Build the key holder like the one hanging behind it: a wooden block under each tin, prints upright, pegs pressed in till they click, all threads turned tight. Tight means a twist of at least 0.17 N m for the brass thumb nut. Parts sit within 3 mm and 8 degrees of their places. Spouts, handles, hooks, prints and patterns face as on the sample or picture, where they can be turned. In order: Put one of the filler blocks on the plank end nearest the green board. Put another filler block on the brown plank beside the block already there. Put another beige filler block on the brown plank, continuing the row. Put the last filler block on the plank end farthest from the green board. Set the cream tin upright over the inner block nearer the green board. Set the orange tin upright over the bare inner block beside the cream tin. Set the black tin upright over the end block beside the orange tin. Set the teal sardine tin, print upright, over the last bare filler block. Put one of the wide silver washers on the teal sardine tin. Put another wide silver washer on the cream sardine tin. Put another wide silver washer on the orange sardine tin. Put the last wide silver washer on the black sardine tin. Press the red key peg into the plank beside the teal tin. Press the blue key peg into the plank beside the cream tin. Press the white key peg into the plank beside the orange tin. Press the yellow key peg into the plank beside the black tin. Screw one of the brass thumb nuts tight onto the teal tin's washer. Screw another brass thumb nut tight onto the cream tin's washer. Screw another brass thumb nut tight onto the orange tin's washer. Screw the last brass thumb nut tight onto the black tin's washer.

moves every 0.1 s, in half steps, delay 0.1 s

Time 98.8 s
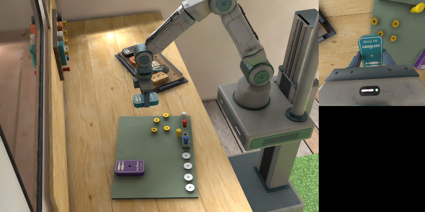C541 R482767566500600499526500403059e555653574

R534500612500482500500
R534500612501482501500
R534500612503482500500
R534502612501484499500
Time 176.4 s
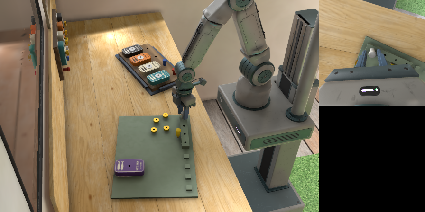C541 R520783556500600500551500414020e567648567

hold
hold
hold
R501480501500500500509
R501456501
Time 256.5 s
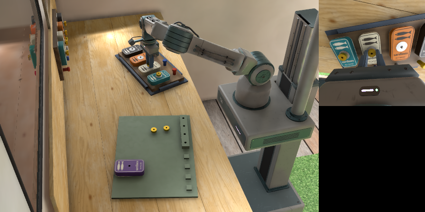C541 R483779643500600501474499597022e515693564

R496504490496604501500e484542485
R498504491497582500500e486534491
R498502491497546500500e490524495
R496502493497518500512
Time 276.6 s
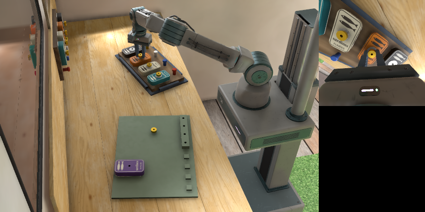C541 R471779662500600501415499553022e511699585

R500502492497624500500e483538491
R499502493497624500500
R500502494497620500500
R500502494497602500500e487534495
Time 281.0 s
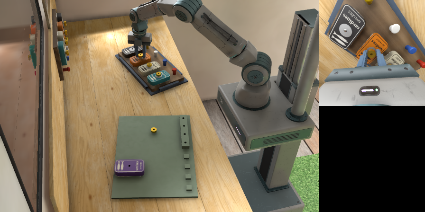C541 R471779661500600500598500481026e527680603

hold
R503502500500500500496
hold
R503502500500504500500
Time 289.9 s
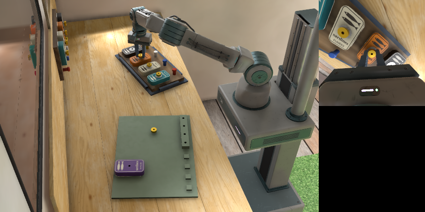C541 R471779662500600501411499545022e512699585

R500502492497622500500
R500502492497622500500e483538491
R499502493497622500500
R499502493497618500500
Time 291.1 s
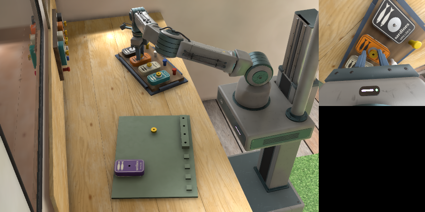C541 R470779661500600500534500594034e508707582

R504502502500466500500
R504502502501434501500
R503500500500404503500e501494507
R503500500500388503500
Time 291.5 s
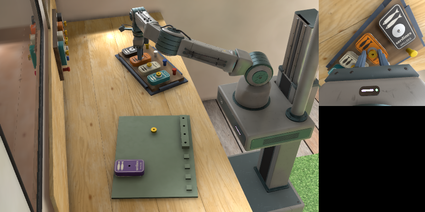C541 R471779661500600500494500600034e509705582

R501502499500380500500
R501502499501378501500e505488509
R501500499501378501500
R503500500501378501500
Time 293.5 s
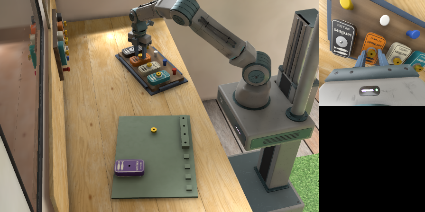C541 R471779661500600500592500460034e525681601

R503502500500454500500
R503502500500482500500
R503502500
hold
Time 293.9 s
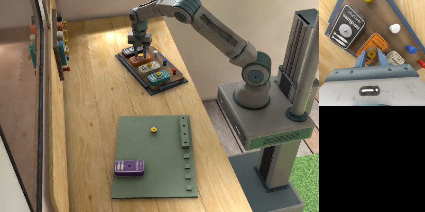C541 R471779661500600500598500480034e526680602

R503500500500500500496
hold
R503500500500500500496
hold
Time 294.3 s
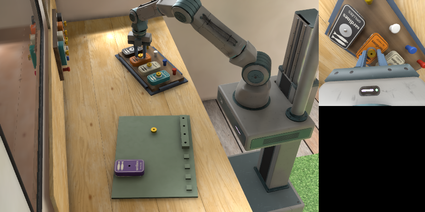C541 R471779661500600500598500480027e526680602

R501502499500500500496
hold
R503502500500500500496
hold
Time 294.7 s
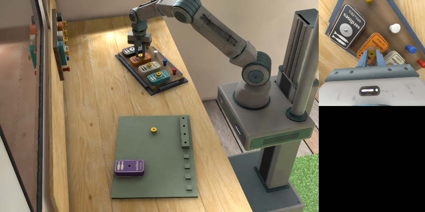C541 R471779661500600500598500480023e526680602

R503502500499506501500
R503502500499534501506
R503502500500568500500
R503502500500596500500e470530473
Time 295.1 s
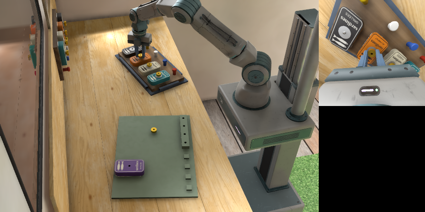C541 R471779661500600500591500458022e525681601

R503502500499612499500
R504502499499620499500
R504502499499622499500
R506502497499622499500e469538472
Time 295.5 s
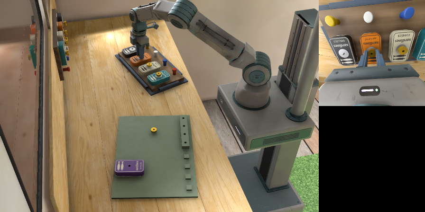C541 R470779661499600500532501405022e521684596

R504502496497622497500
R504502496497622497500
R506502495497622497500e471540477
R506502495499622499500e471542477
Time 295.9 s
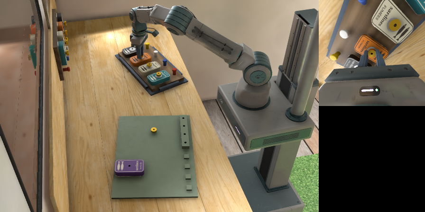C541 R470779662499600501449500414022e517689591

R505502493497622497500e474542480
R505502493496622498500e477540483
R503502492497620500500e478538482
R503502492499620499500e480540483
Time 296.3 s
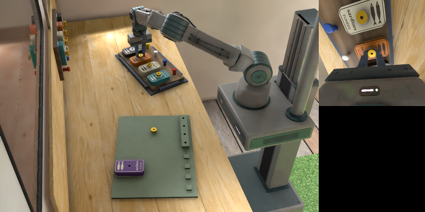C541 R471779662500600501402500482022e513695587

R502502490499622499500e481538485
R502502490497622500500e481538485
R500502492497622500500e482538486
R500502492497622500500
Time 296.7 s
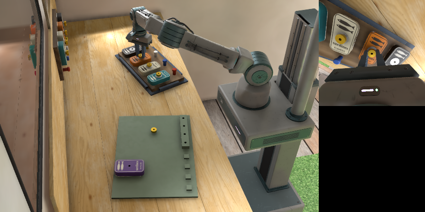C541 R471779662500600501423499563022e511700584

R500502492497622500500
R499502493497620500500e485538492
R499502493497618500500
R497502494497602500500
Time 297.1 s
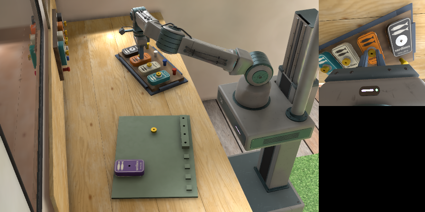C541 R471779662500600501496499600022e509705582

R497502494497580500500e490528501
R499502496497546500500
R499502496497518500500
hold
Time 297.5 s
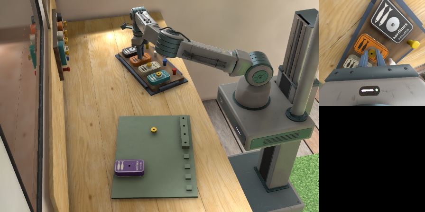C541 R471779662500600501534499594022e508708582

hold
R499502496499520501500
R499502496499540501500
R499502496499548501500
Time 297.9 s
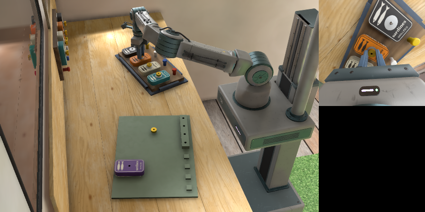C541 R471779662500600501547499588022e508708581

R499502496499542501500
R499502496499528501500
hold
hold
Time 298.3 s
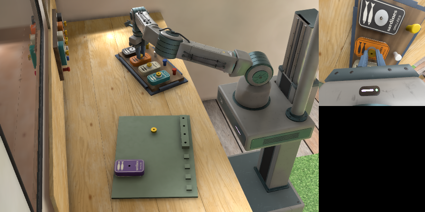C541 R471779661500600501565500576022e507709581

hold
R499502496499518501500e493520501
R499502496499540501500
R500502497499548501500
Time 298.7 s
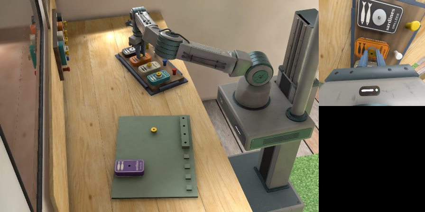C541 R471779661500600501574500567022e507710581

R500502497497544500500
R500502497497526500500
R500502497499510501500
hold
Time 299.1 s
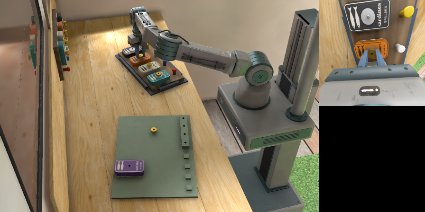C541 R471779661500600500587500550022e507711581

hold
R500502497500498500512
hold
hold
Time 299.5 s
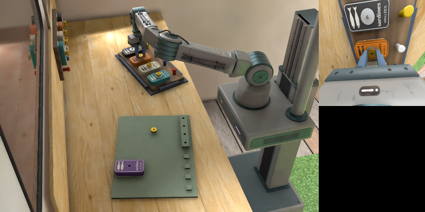C541 R471779661500600500586500550034e507711581

hold
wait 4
R503502503
hold
hold
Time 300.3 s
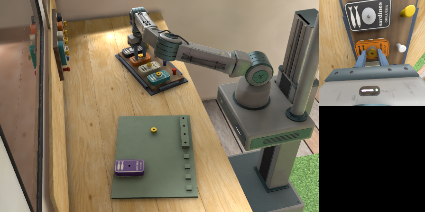C541 R471779661500600500586500551034e507711581

hold
R503500500499470501500
R503500500499436501500e501502501
R503500500501406501500
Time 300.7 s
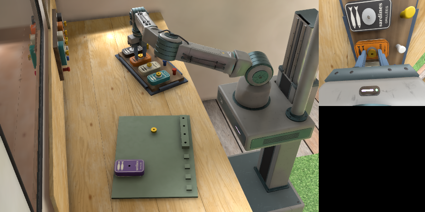C541 R471779661500600500579500562034e507710582

R503502500501392501500
R503500500500386503500e504490507
R504500502499386501500
R501500499501384501500
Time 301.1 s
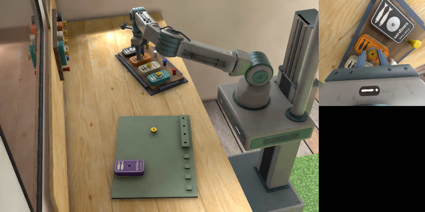C541 R471779661500600500516500599034e508706583

R501500499501384501500e504488507
R503500500501384501500
R503502500501386501500e502492511
R503500500500386503500
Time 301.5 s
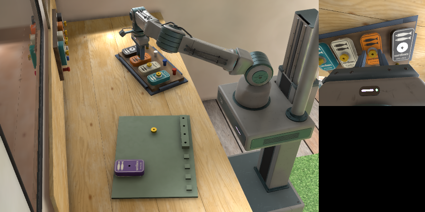C541 R471779661500600500439500579034e510701584

R503500500499384501500
R503500503500384500500e506490513
R503502500501384501500
R501502499501384501500
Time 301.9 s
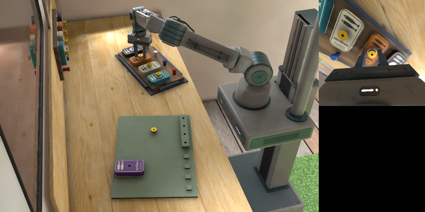C541 R471779661500600500401500510034e513696587

R503500500501386501500e506490513
R503500503501386501500
R503500500500384500500
R503498500500384500500e507490520
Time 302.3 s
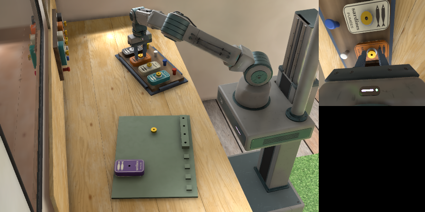C541 R471779661500600500424500435034e516691590

R503500500500388500500
R503502500501404501500
R503500500500424503500e502500511
R503500500499456501500
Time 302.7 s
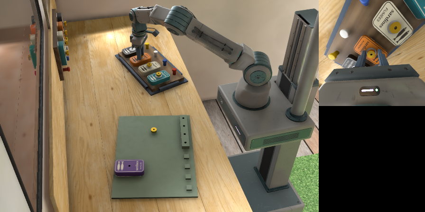C541 R471779661500600500487500401034e519687593

R503502500500482500500
hold
hold
hold
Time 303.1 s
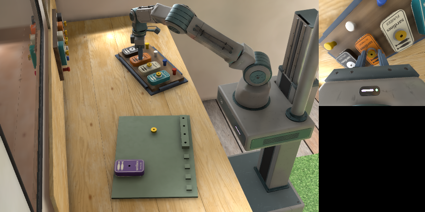C541 R471779661500600500501500400034e519687593

hold
R501500499
hold
R501502499
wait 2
R503500500500500500496
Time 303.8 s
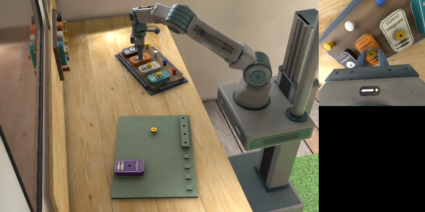C541 R471779661500600500501500400034e519687593

hold
R503500500500500500496
hold
R501502499500500500496
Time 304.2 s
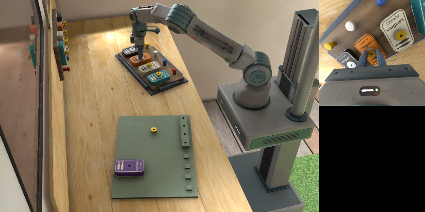C541 R471779661500600500501500400027e519687593

hold
R502502496500500500496
hold
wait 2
R503502497497522500500
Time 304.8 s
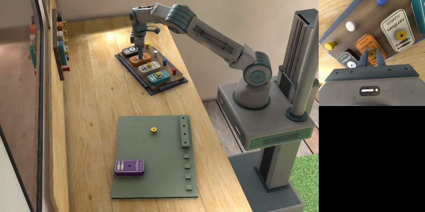C541 R471779662500600501500501400024e519687593

R502502496497542500500
R502502496500550500500
R502502496500544500500
R502502496500528500500
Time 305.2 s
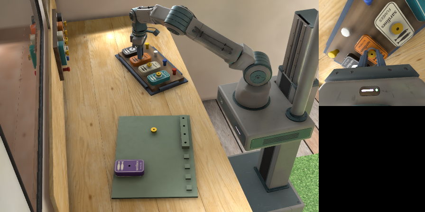C541 R471779662500600501471501404024e518688592

hold
hold
R502502496497526500505
R502502496497554500500
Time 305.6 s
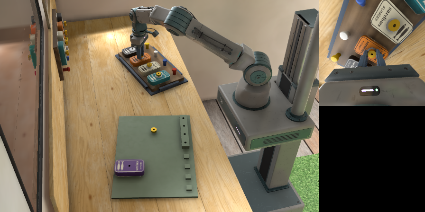C541 R471779662500600500461500408024e517689592

R502502496497578500500e478532485
R502502496499588499500
R502502496499582499500
R502502496500564500500
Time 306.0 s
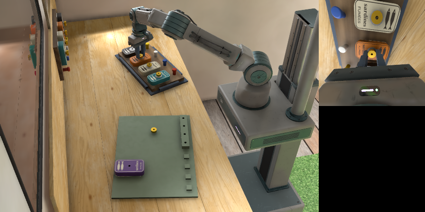C541 R471779662500600500418500443024e515692589

R502502496500538500500
hold
hold
hold
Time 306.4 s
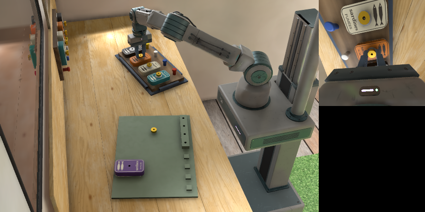C541 R471779662500600501410500457024e514693588

R502502496499526501500
R502502496497556500500e486528491
R502502496499578499500
R502502496499586499500
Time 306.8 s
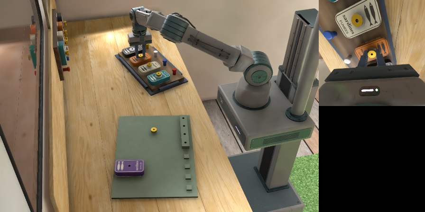C541 R471779661500600500401500488023e513696587

R500502497500580500500
R501502499500564500505e486530491
R501502499500538500500
hold
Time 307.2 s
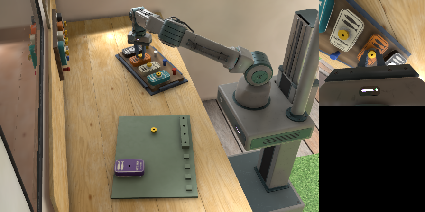C541 R471779661500600500406500533022e511699585

hold
hold
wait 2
R503502500500526500500
R503502500500554500500
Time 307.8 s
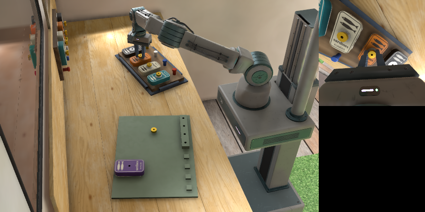C541 R471779661500600500408500539022e511699585

R504502499499578499500
R504502499499588499500e486532494
R504502499499582499500
R504502499499564499500
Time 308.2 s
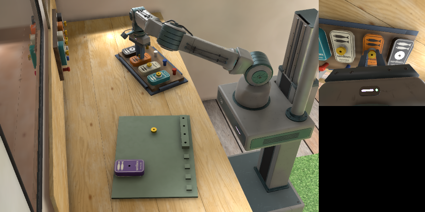C541 R470779661499600500443500582022e510702584

R506502497499538499500
hold
hold
hold
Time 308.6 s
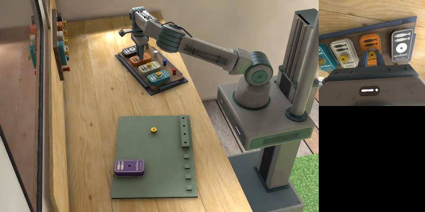C541 R470779661500600500457500590022e510703583

R506502497500502500514
hold
hold
hold
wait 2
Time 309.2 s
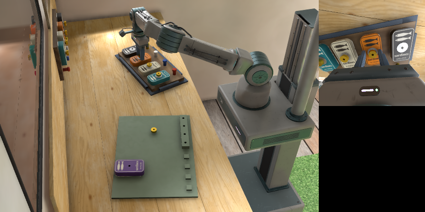C541 R471779661500600500457500590036e510703583

R503480500
R503460497e501496499
R503452489e502492490
R507464475500498500500
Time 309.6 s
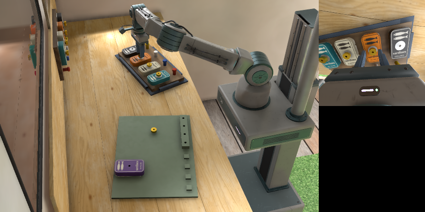C541 R471773660500600500457500590036e511700582

R510476442500490500500
R516484413500478500500
R517492390500462500500e520474406
R518496386500448500500e526474404
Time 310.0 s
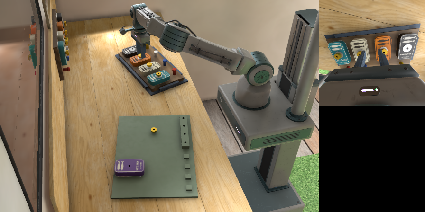C541 R473769645499600500445499583036e515693568

R519500383500440500500e533472408
R519500383500434500500e541470414
R520502382500432500500e545472422
R517502382500428500500e549472426
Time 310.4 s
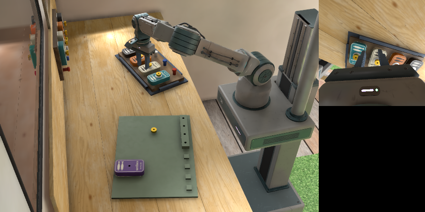C541 R477769621499600500414499551036e524685549

R517502382500426500500e551472435
R519500383500424500500e554472440
R519500383499424499500e555474448
R519500383499424499500e556476455
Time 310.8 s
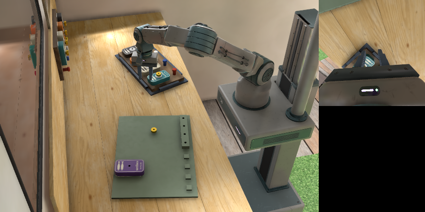C541 R480769597500600500400500499036e538676537

R519502383499426501500e554480459
R519500383499426501500
R520500385500428500500
R519500383500430500500
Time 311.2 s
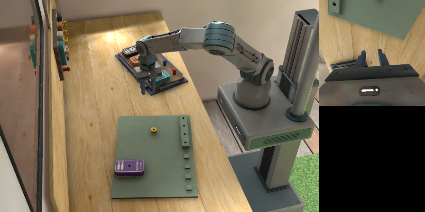C541 R483769573500600500414500449036e552670530

R519500383500434500500e541496471
R518502386500438500500e533502470
R517512393500446500500e523508471
R515520406499454501500e511514474
